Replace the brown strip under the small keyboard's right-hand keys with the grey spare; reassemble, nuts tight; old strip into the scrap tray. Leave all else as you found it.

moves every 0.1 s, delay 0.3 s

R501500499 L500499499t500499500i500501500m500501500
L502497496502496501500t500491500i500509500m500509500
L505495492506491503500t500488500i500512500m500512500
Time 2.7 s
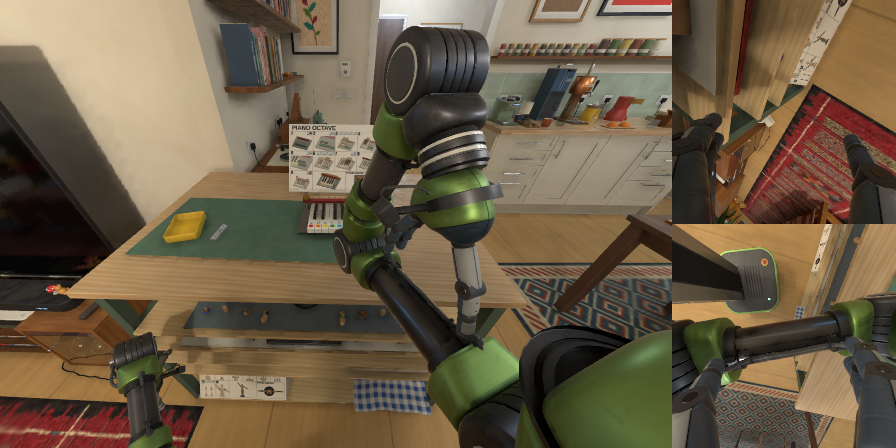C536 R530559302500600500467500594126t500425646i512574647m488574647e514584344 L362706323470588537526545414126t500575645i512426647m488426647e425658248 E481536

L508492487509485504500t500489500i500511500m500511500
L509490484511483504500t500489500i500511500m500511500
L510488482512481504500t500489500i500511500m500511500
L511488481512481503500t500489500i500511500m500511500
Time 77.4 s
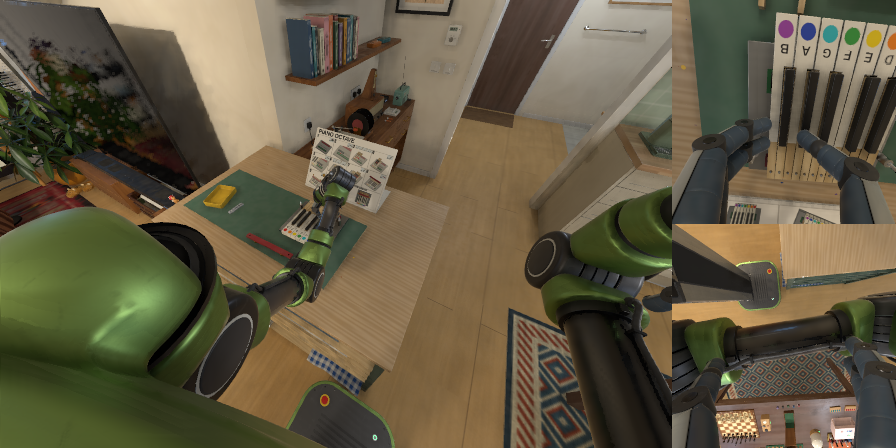C548 R575555256500600500550500587126t500425646i512574647m488574647e596579296 L489671411500600500412500548027t500523645i512478647m488478646e477640323 E530548

L500509499t500494498i500505498m500504498
L499507499t500487495i500511496m500511496
L499505499t500481491i500518493m500518493
Lt500482491i500516494m500516494
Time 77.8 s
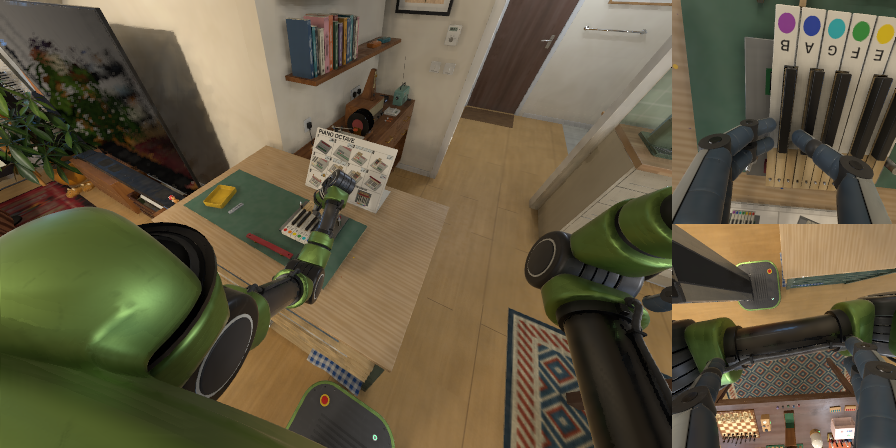C548 R575555256500600500550500587126t500425646i512574647m488574647e596579297 L489675411500600500412500548015t500515644i512484646m488483646e477640323 E530548

Lt500488495i500511496m500510497
Lt500490496i500509497m500508498
Lt500491497i500508497m500507498
Lt500493498i500507498m500505499
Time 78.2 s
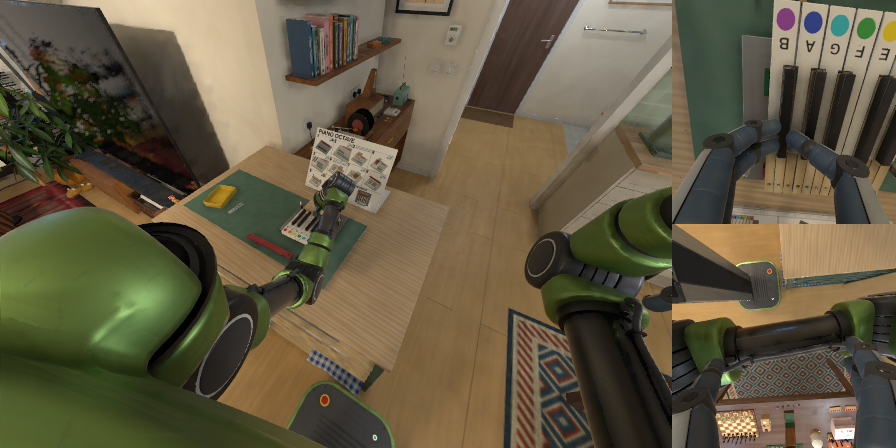C548 R575555256500600500550500587126t500425646i512574647m488574647e596579297 L489676411500600500412500548006t500511642i512488645m488488645e477641322 E530548

Lt500495499i500505499m500504499
L500500499t500496499i500504499m500503499
L500499499500500499500
L499497499499500498500t500497499i500503499m500502499
L499496499499500497500
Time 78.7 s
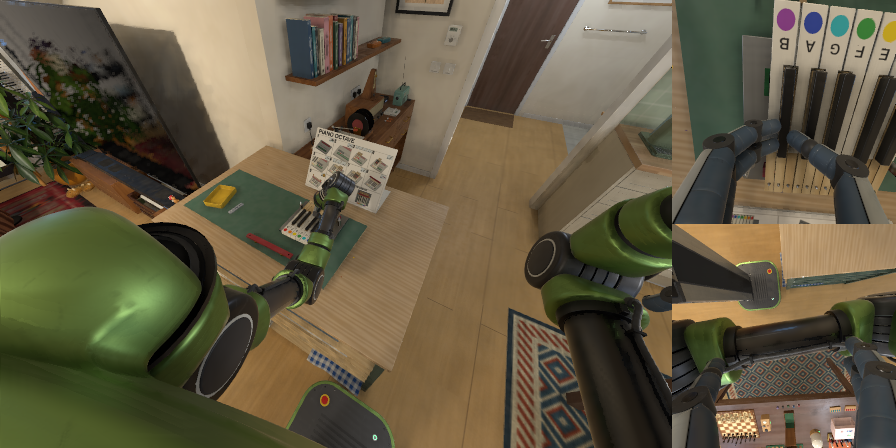C548 R575555256500600500550500587126t500425646i512574647m488574647e596579297 L489676411500600500412500548007t500512643i512488645m488488645e477641322 E530548

L499494499499500497500t500496499i500504499m500503499
L499491499499500497500
L499489499
L499488499
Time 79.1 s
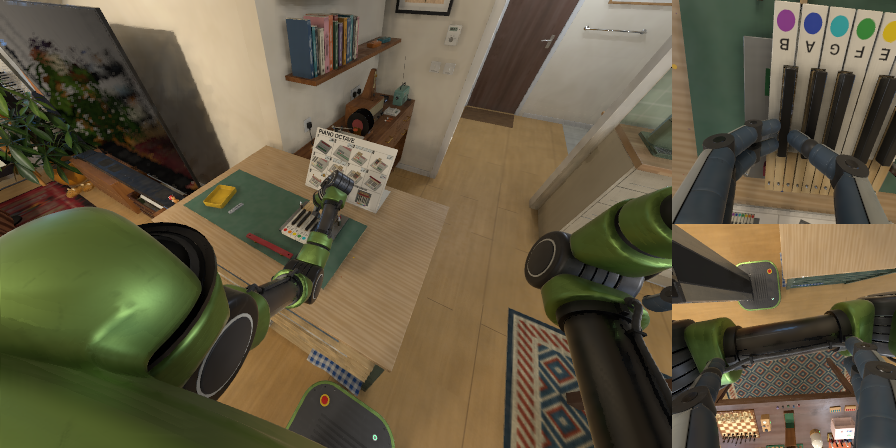C548 R575555256500600500550500587126t500425646i512574647m488574647e596579296 L489676410502600499412502548007t500512644i512488645m488488645e476640322 E530548

L500486499
L501483499
L503481497
L512481494500501500500
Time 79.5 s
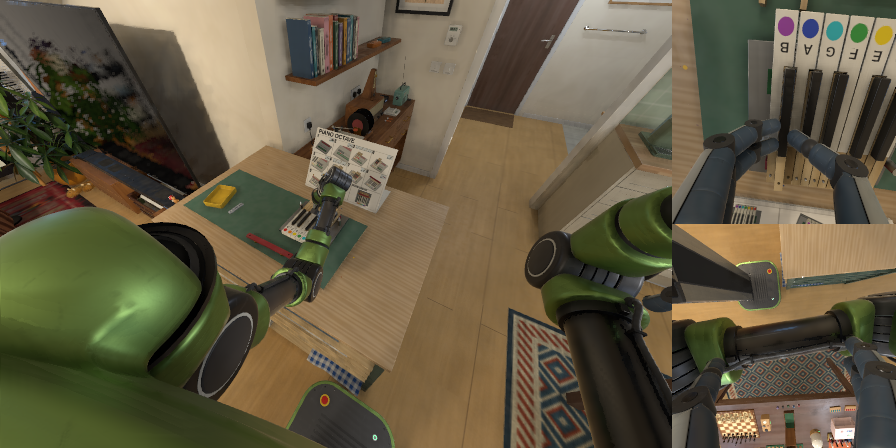C548 R575555256500600500550500587126t500425646i512574647m488574647e596579296 L488672411504600498412505548007t500512644i512488646m488488645e476640324 E530548

L523484490500502500500
L536489485
L545495481499503500500
L549505479
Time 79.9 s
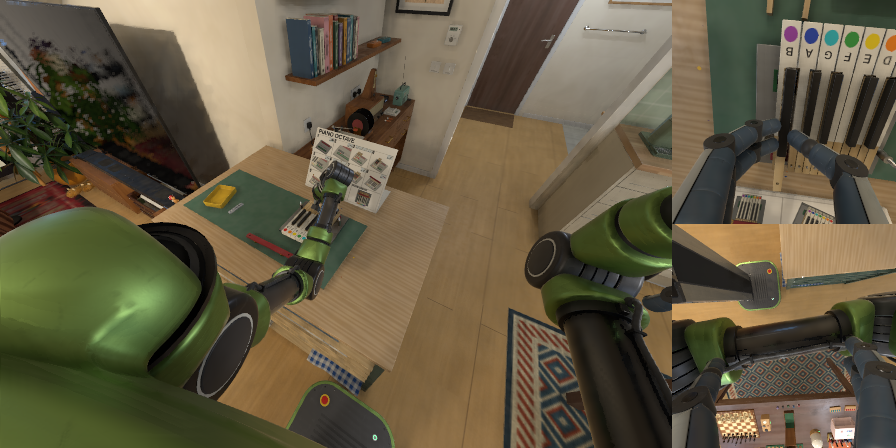C548 R575555256500600500550500587126t500425646i512574647m488574647e596579296 L491666410504600498413505549007t500512644i512488646m488488645e477639324 E530548

L547516480499503500500
L534527485
L521534490
L508534495
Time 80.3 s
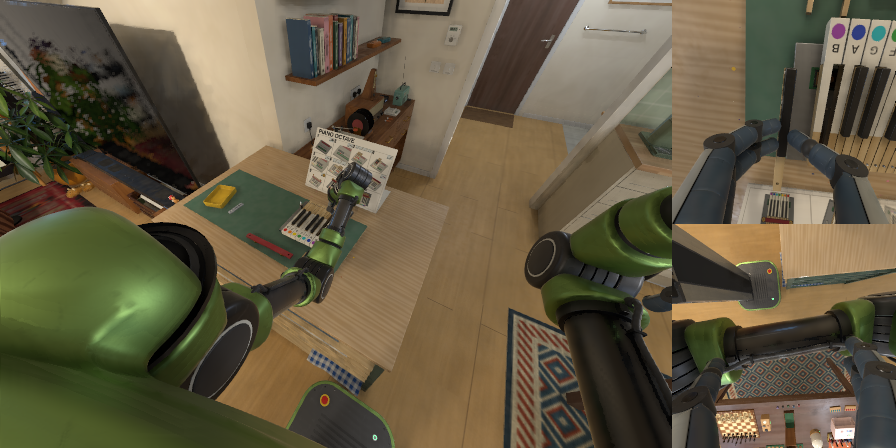C548 R575555256500600500550500587126t500425646i512574647m488574647e596579296 L508667403504600497414505551007t500512644i512488646m488488645e485638322 E530548

L503530498
L499522499
L499515499
L499508499
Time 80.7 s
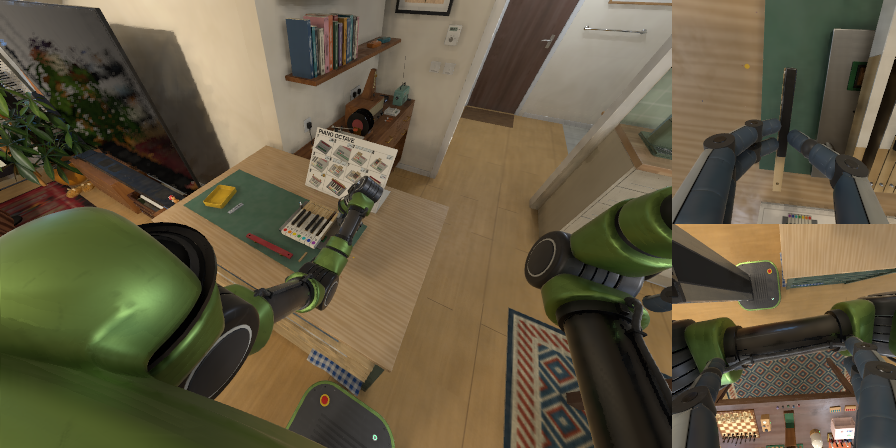C548 R575555256500600500550500587126t500425646i512574647m488574647e596579296 L513677401504600497415505552007t500512644i512488646m488488645e486640319 E530548

L500503499
hold
hold
hold
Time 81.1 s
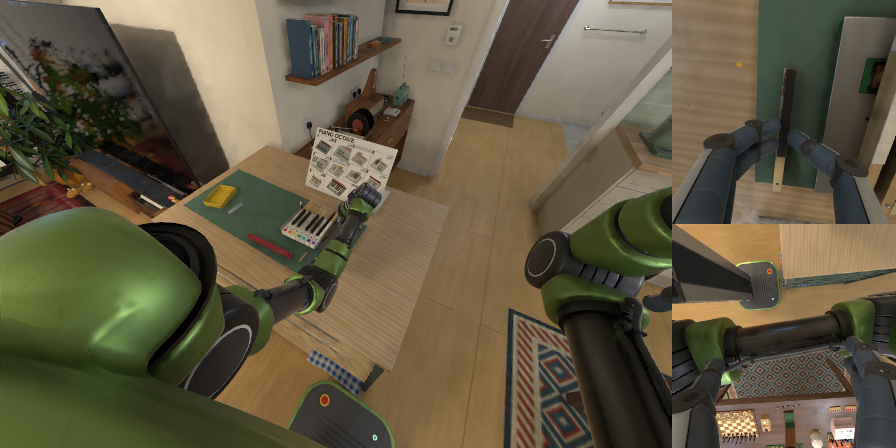C548 R575555256500600500550500587126t500425646i512574647m488574647e596579297 L513683401504600497415505552007t500512644i512488646m488488645e485641318 E530548

Lt500497499i500503499m500502500
Lt500499500i500501500m500501500
Lt500501500i500499500m500499500
Lt500502500i500498500m500498500
Lt500503500i500497500m500497500
Li500498500m500498500
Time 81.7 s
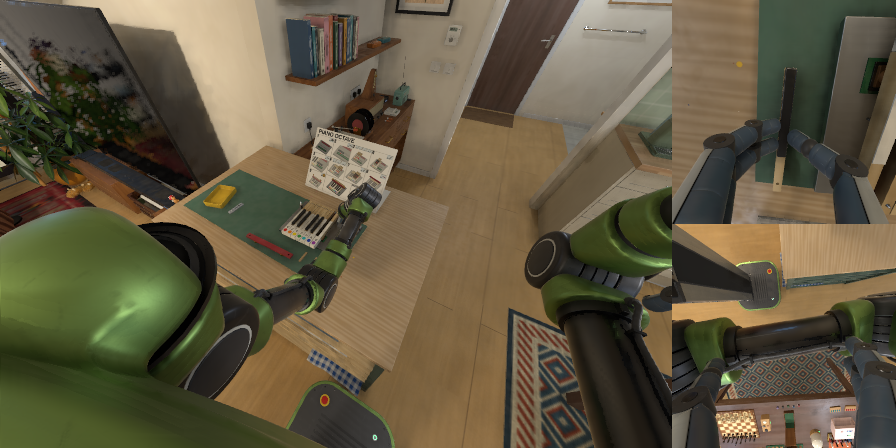C548 R575555256500600500550500587126t500425646i512574647m488574647e596579297 L513683401504600497415505552008t500512644i512488646m488487646e485641318 E530548

Lm500500499
Lt500501500i500499500m500500499
Lt500502500i500498500m500499500
L499496499t500503501m500498501
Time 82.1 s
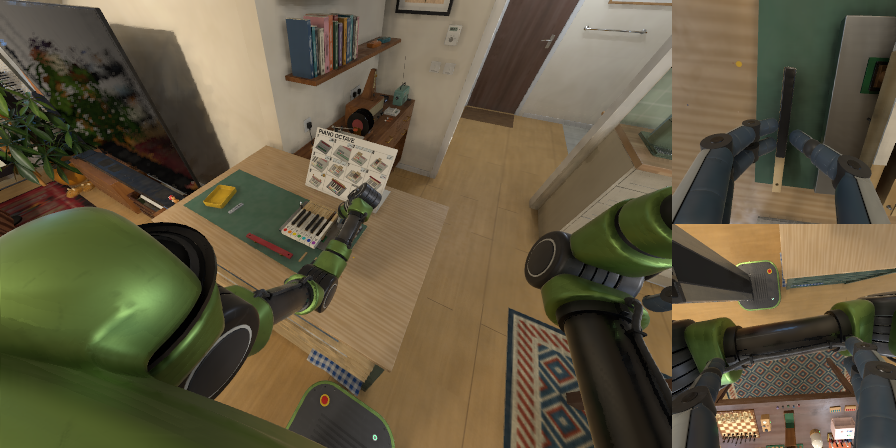C548 R575555256500600500550500587126t500425646i512574647m488574647e596579296 L513683401504600497415505552013t500515644i512485646m488485646e485641318 E530548

L499492499
L499485499m500498501
L498479500i500499501
L493473502
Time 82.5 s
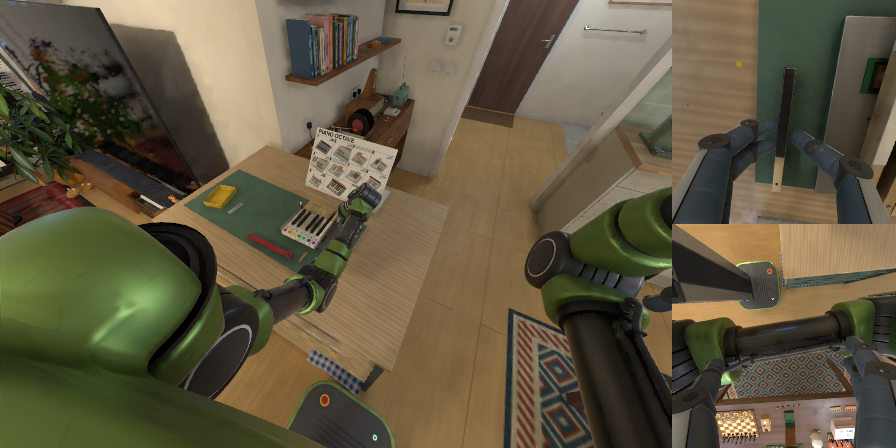C548 R575555256500600500550500587126t500425646i512574647m488574647e596579296 L513682401504600497415505552017t500517645i512483646m488484645e485641318 E530548

L485469505501500501500
L471471511501499501500
L459478516501498502500
L451487520501498502500
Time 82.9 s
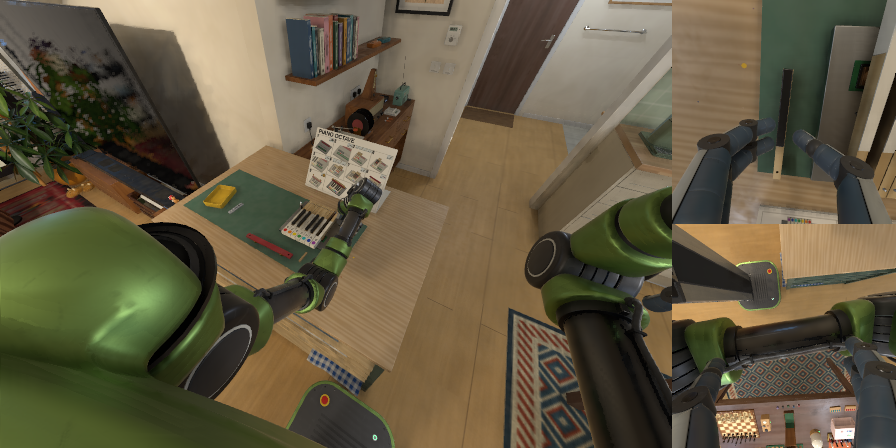C548 R575555256500600500550500587126t500425646i512574647m488574647e596579296 L513676401504600497415505552019t500518645i512482647m488483646e485640319 E530548

L449494520501498502500
L453500519501498502500
L460503516501498502500
L470506511
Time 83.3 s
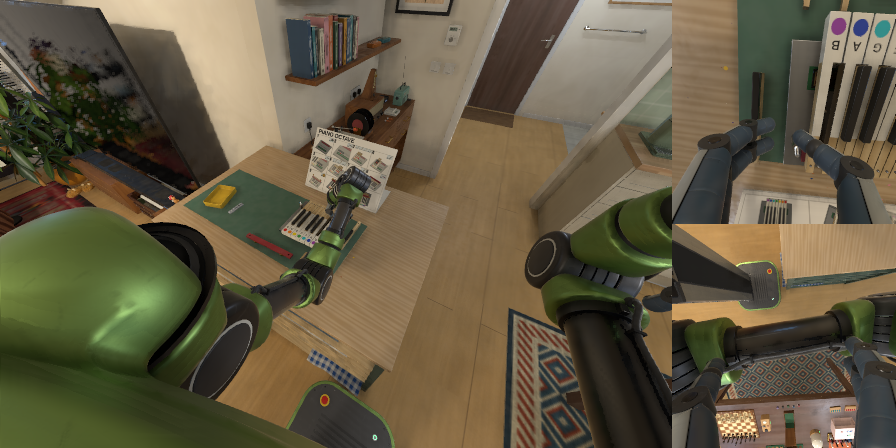C548 R575555256500600500550500587126t500425646i512574647m488574647e596579296 L500668406503600498414503551019t500518645i512482647m488483646e482639323 E530548

L479508507501499501500
L488507503
hold
hold
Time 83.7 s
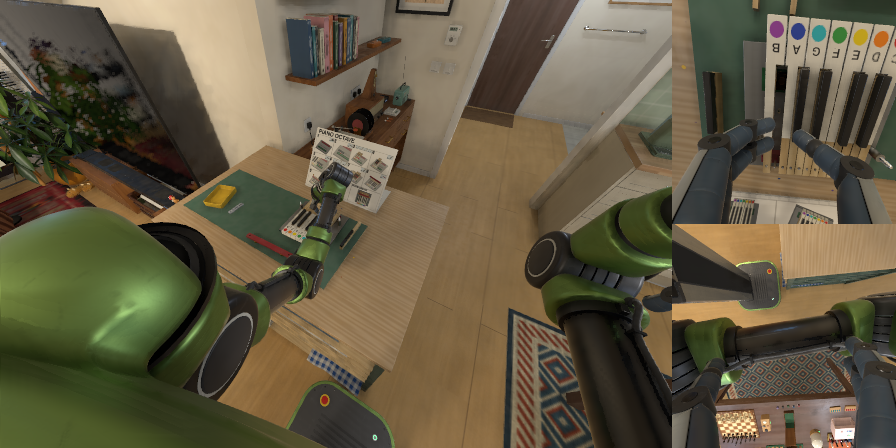C548 R575555256500600500550500587126t500425646i512574647m488574647e596579296 L486669413501600499413501549019t500518645i512482647m488483646e476638325 E530548

hold
L501504499501500501500t500498501i500503500m500502501
L501509499t500498500i500503499m500501500
L501512499t500498500m500502500
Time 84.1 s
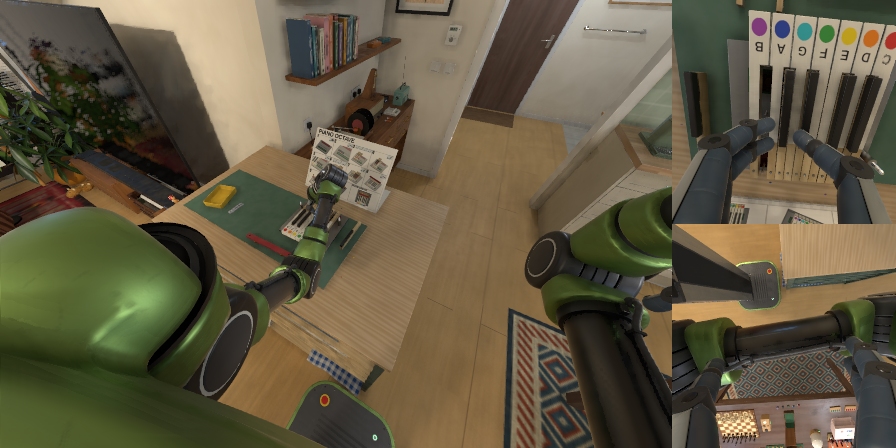C548 R575555256500600500550500587126t500425646i512574647m488574647e596579296 L483671414500600499413501548019t500518645i512482647m488483646e475639325 E530548

L500511499t500497499i500503499m500503499
L500509499t500499500i500501500m500501500
L500507499
Lt500502501
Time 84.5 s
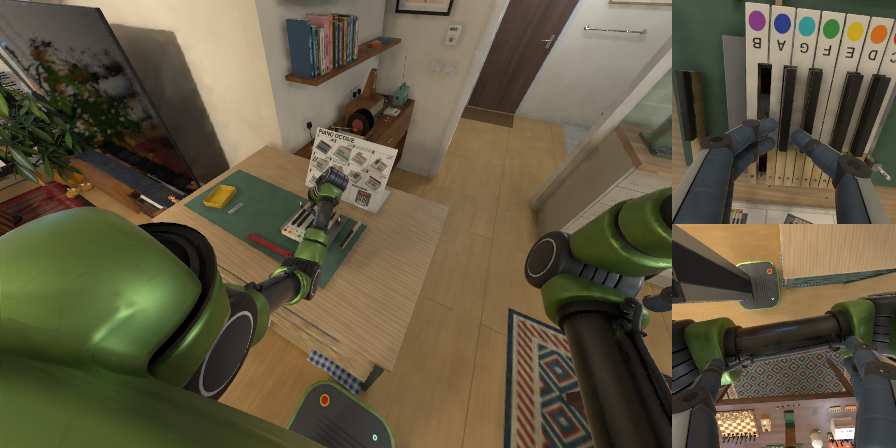C548 R575555256500600500550500587126t500425646i512574647m488574647e596579296 L483675414499600500413499548014t500516645i512485646m488484646e475639324 E530548

hold
Lt500504501
hold
hold
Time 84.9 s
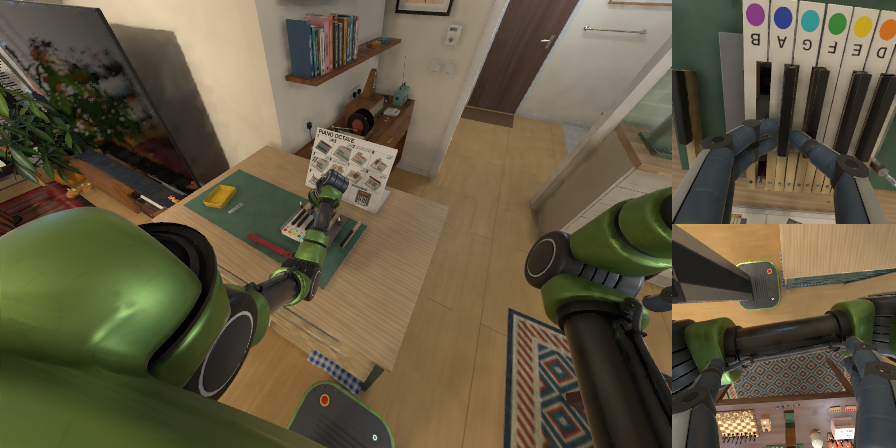C548 R575555256500600500550500587126t500425646i512574647m488574647e596579297 L483676414499600500413499549012t500514645i512485646m488485646e475640324 E530548

Lt500502501i500504500m500504500
hold
Li500504500m500504500
Li500499500m500504500
Li500499500m500505500
Lt500499500i500501500m500501500
Lt500496499i500504499m500503499
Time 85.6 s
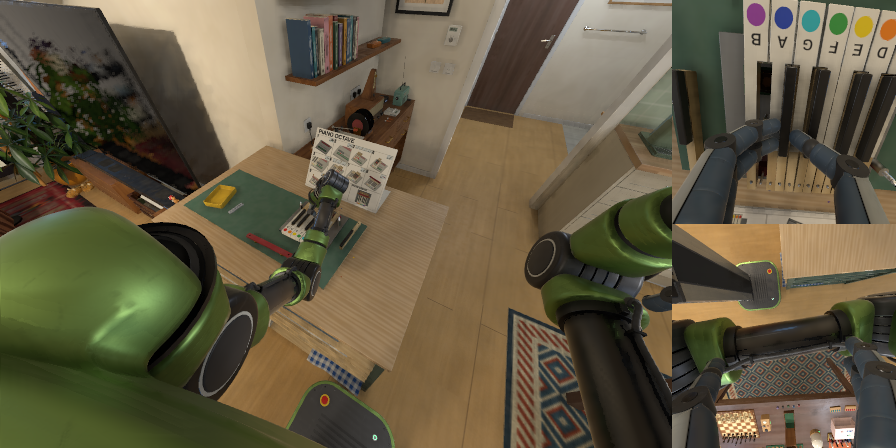C548 R575555256500600500550500587126t500425646i512574647m488574647e596580297 L483676414499600500413499549009t500514645i512488647m488488646e475640324 E530548

Lt500493498i500507498m500504498
L498501499i500506498m500505498
L498499499499500499500t500494498m500506498
L498497499499500497500
L498495499499500496500i500506498
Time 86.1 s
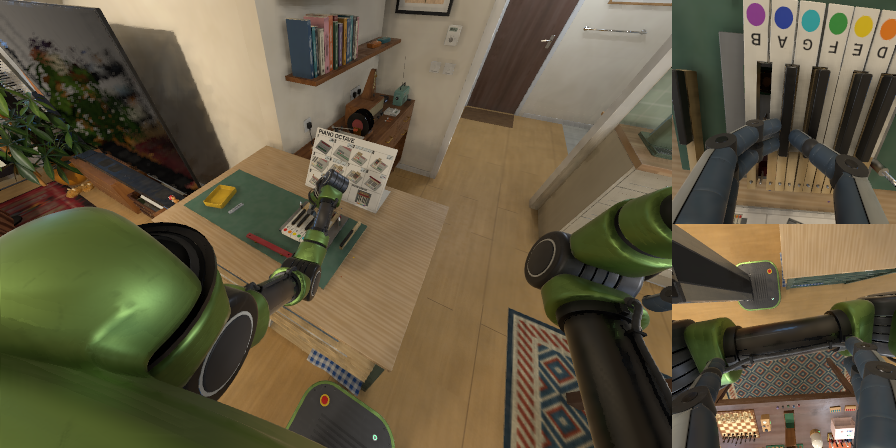C548 R575555256500600500550500587126t500425646i512574647m488574647e596580297 L483676414500600500413499549007t500513645i512489646m488489647e475640324 E530548

L498493499
L498491499499500498500
L499488499
L500486499
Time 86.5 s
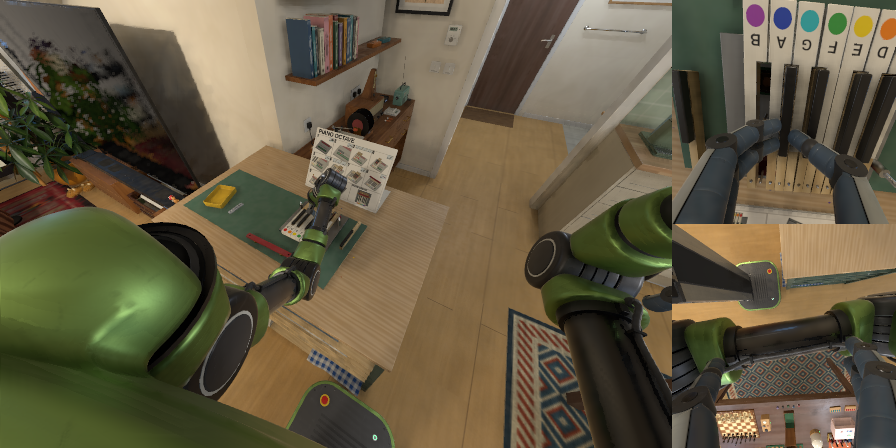C548 R575555256500600500550500587126t500425646i512574647m488574647e596579296 L483676414502600499413502549007t500513645i512489646m488489647e474640324 E530548

L500484499
L499481499
L493480502
L483482506
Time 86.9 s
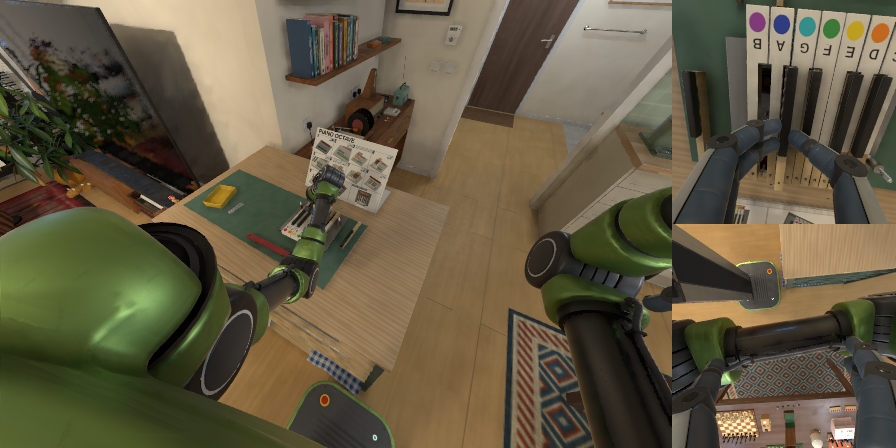C548 R575555256500600500550500587126t500425646i512574647m488574647e596579296 L483673414504600498413504549007t500513645i512489646m488489647e474639325 E530548

L471487512
L460491517
L452494521
L445497524
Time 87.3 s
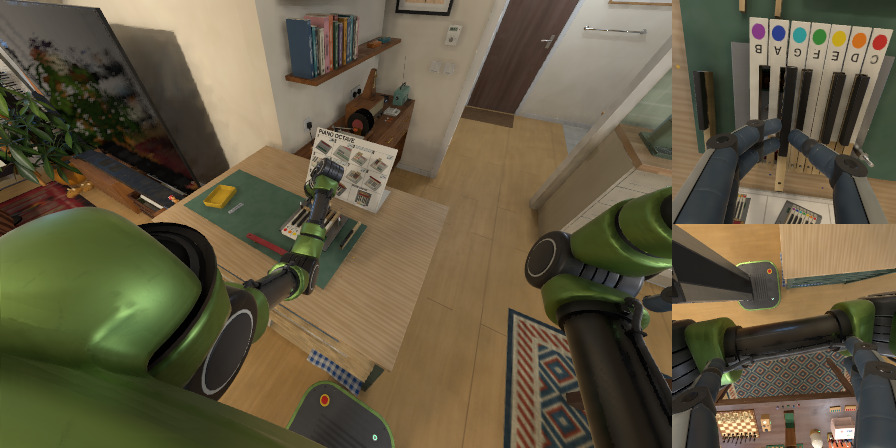C548 R575555256500600500550500587126t500425646i512574647m488574647e596579296 L480666415504600498413504549007t500513645i512489646m488489647e473637328 E530548

L441498525500499500500
L439499526
L442503525
L446511524
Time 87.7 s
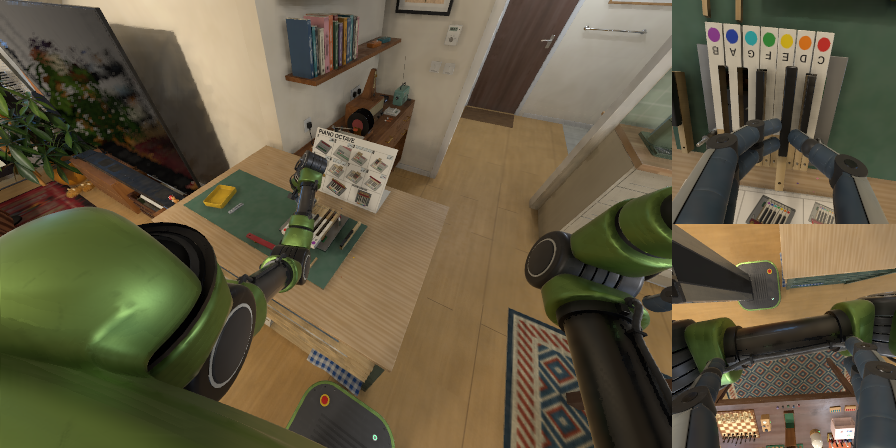C548 R575555256500600500550500587126t500425646i512574647m488574647e596579296 L465664422504600498413505549007t500513645i512489646m488489647e467634333 E530548

L457521519
L471530512
L485533505
L494532501
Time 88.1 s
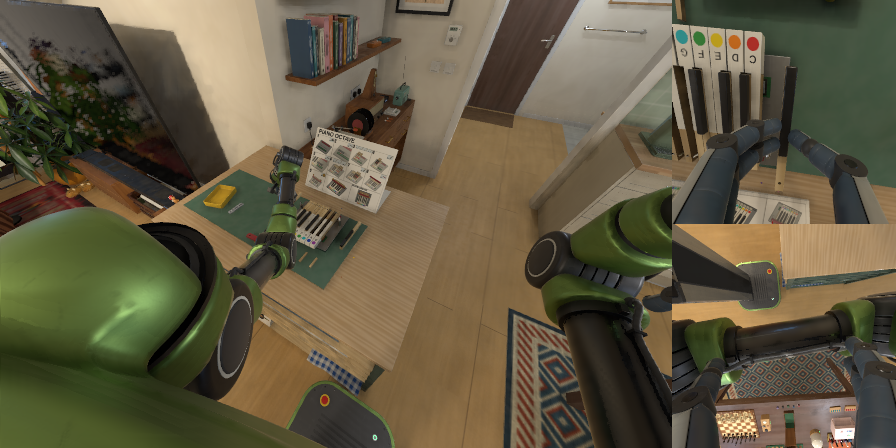C548 R575555256500600500550500587126t500425646i512574647m488574647e596579296 L442667432504600497412505548007t500513645i512489646m488489647e456625341 E530548

L499525499
L500518498
L501511498
hold
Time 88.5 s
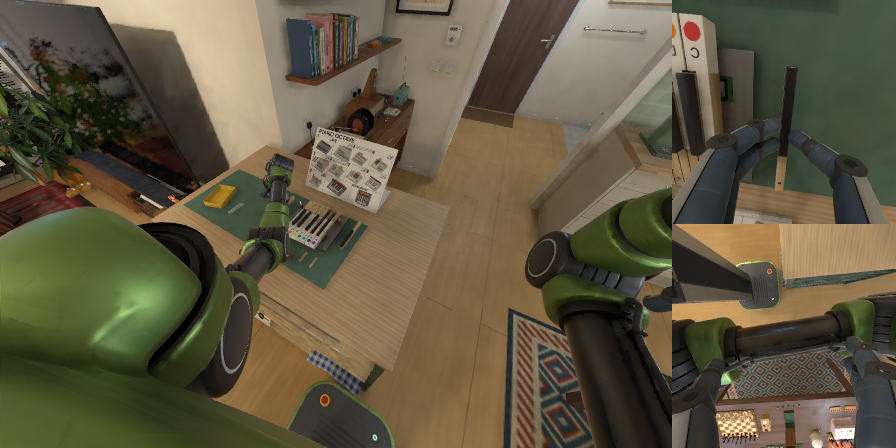C548 R575555256500600500550500587126t500425646i512574647m488574647e597579296 L437677435504600497412505548007t500513645i512489646m488489647e454625341 E530548

hold
hold
hold
hold
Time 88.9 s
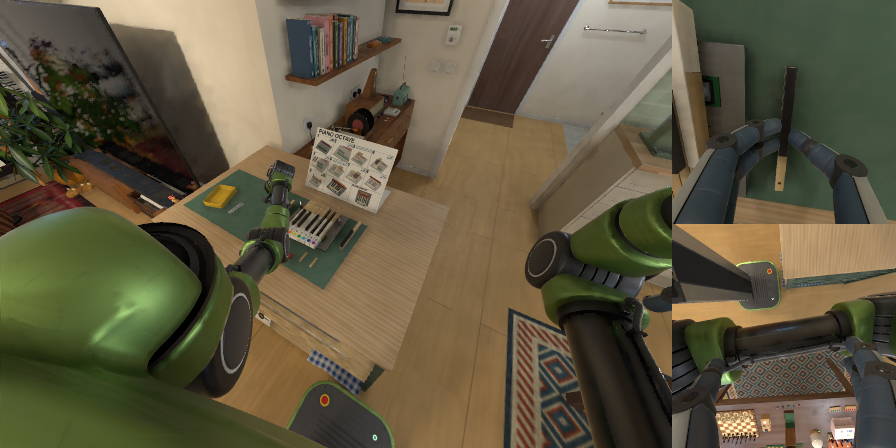C548 R575555256500600500550500587126t500425646i512574647m488574647e596579296 L437682435504600498412505548007t500513645i512489646m488489647e454625341 E530548

hold
L501498498
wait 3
L500498498t500497499i500502499m500503499
Lt500499500i500501500m500501500
Lt500502500i500498500m500498500
Lt500503500i500497500m500497500
Lt500504500i500496500m500496500
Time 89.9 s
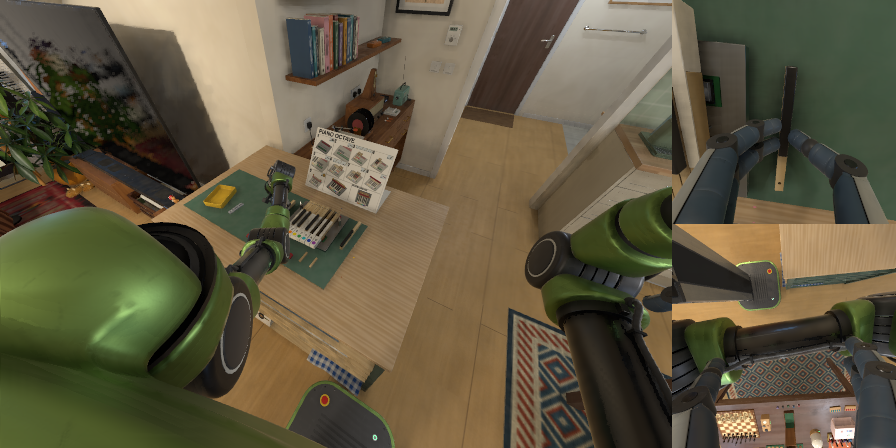C548 R575555256500600500550500587126t500425646i512574647m488574647e596579296 L437682435504600498412505548007t500513645i512489646m488489647e455625341 E530548

Li500496500m500496500
Li500496500m500496500
Lt500501500
Lt500501500m500498500
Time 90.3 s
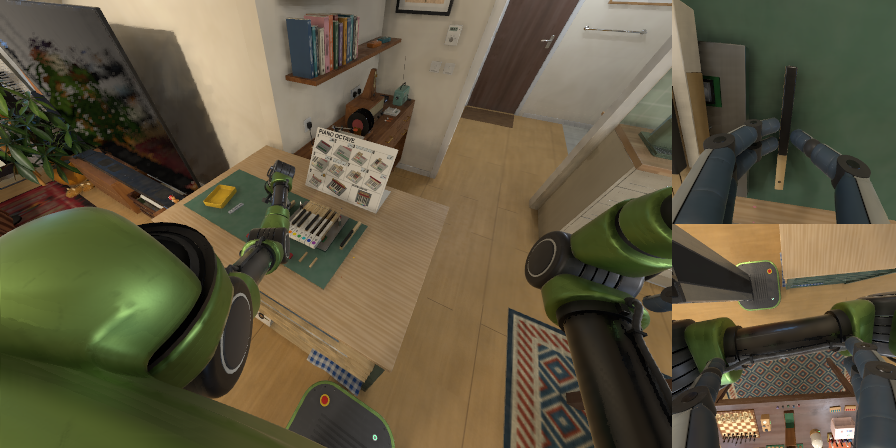C548 R575555256500600500550500587126t500425646i512574647m488574647e596579296 L437682435504600498412505548013t500516645i512486647m488486647e454625341 E530548

hold
L501497498
L501494498
L501489498
L501482498
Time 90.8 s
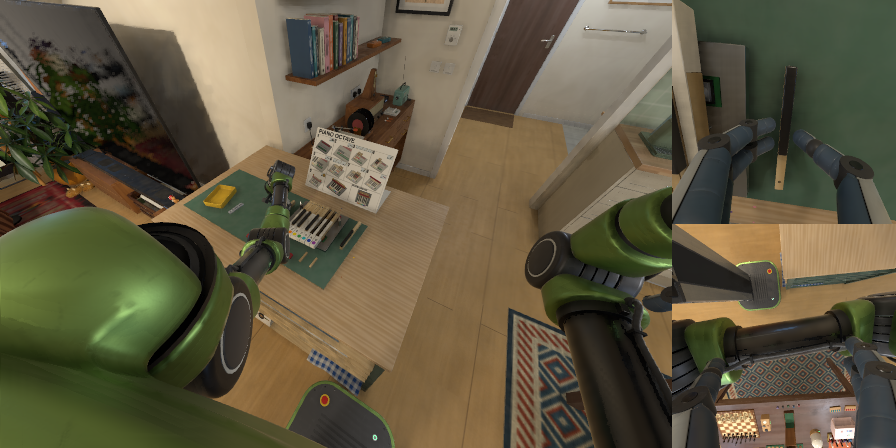C548 R575555256500600500550500587126t500425646i512574647m488574647e596579296 L437682435504600498412505548019t500519645i512482647m488482647e454625341 E530548

L505476497
L511470494
L523470489
L535474483500500501500
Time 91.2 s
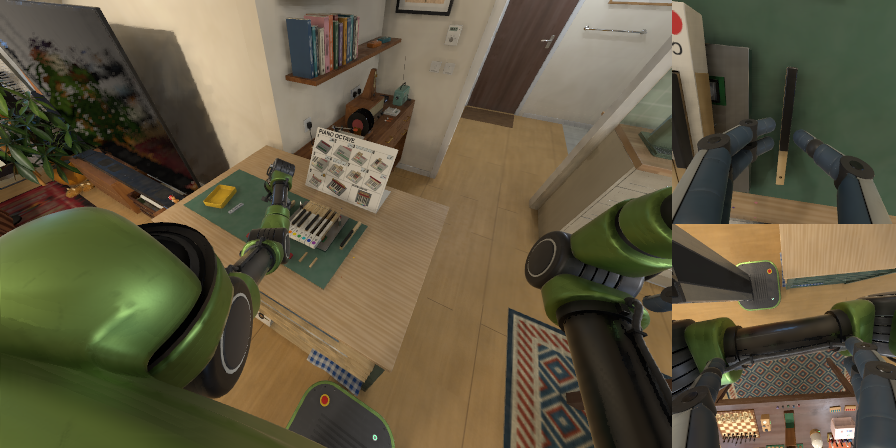C548 R575555256500600500550500587126t500425646i512574647m488574647e596579296 L437679435504600498412505548019t500519645i512482647m488482647e455625341 E530548

L547482477500500502500
L554490474501500502500
L556496474501501502500
L554499475
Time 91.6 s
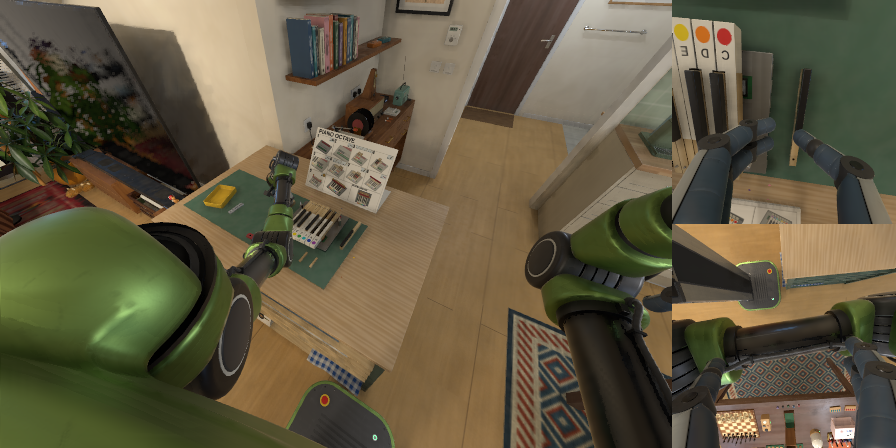C548 R575555256500600500550500587126t500425646i512574647m488574647e597579296 L446669431503600498412504548019t500519645i512482647m488482647e460629337 E530548

L550501477500500501500
L543503479500500501500
L535505483
L525508487500500501500
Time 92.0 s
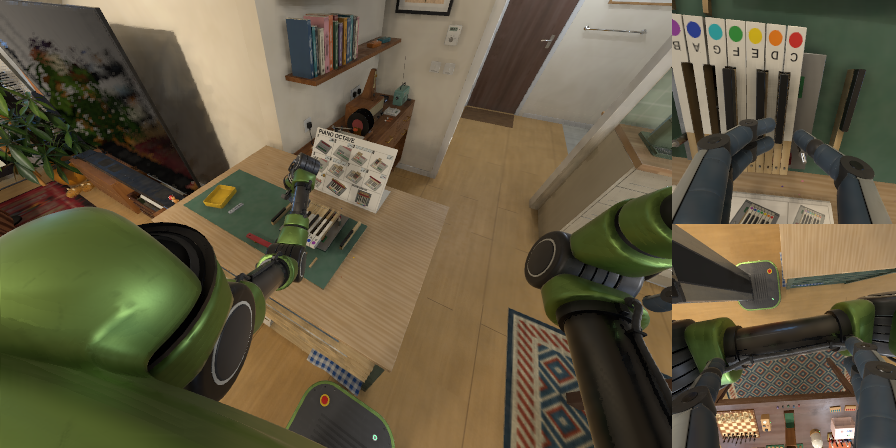C548 R575555256500600500550500587126t500425646i512574647m488574647e596579296 L462668424501600500413501548019t500519645i512482647m488482647e466634332 E530548

L516508492
L508505495
hold
hold
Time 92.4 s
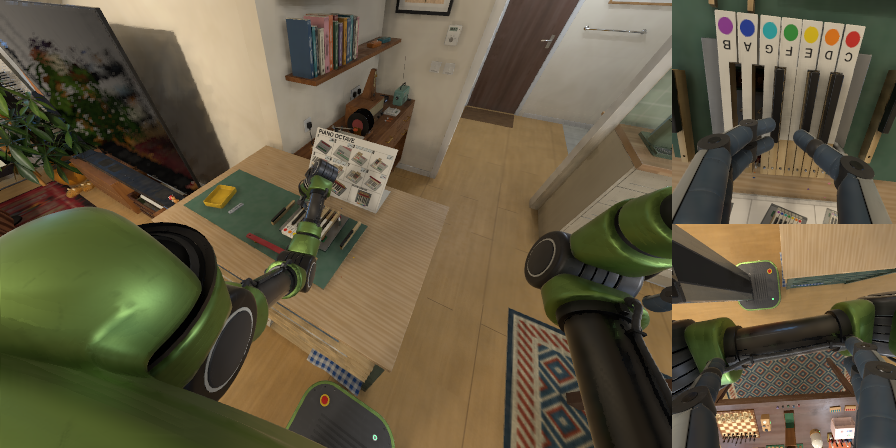C548 R575555256500600500550500587126t500425646i512574647m488574647e596579296 L475669418500600500412500548019t500519645i512482647m488482647e472637328 E530548

hold
hold
hold
L499499499
hold
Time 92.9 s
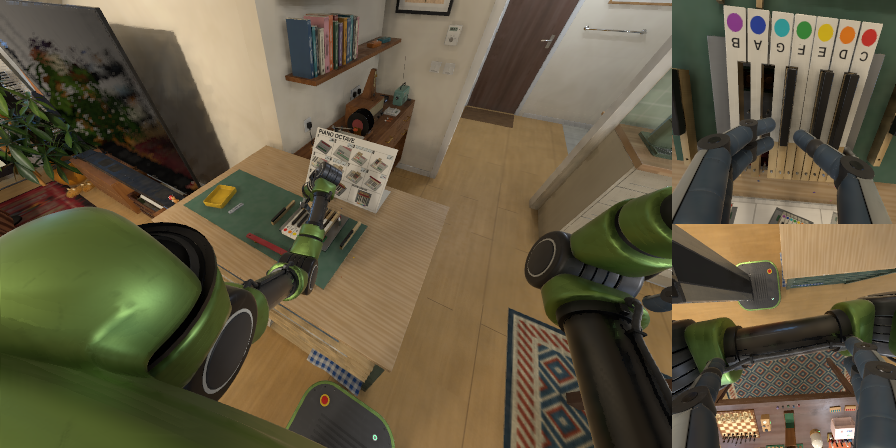C548 R575555256500600500550500587126t500425646i512574647m488574647e596579296 L477671417500600500412500548019t500519645i512482647m488482647e473638327 E530548

hold
L499499499
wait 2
L500499499
L500502499t500499500i500501500m500502500
L500507499t500495499i500504499m500504499
L500511499t500499500i500501500m500502500
L500512499t500496499i500503499m500504499
